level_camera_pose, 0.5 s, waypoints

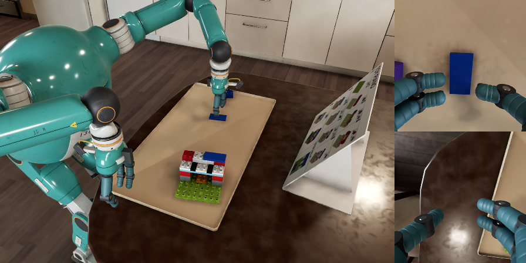R -180 568 501, 0 100 -1, 20 1 98, 41, tips 0 -29 145, 12 29 147, -12 29 147. L 78 683 1001, 0 100 1, -20 1 -98, 31, tips 0 25 129, 12 -23 131, -12 -23 131. Base. Camera 722, 0 62 79, 100 0 0
R455642375500600499520501598041t500500500i500500500m500500500 L519671500500600501480501402031t500500500i500500500m500500500 B500500500

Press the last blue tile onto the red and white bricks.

L519677500500600501481501402031t500499500
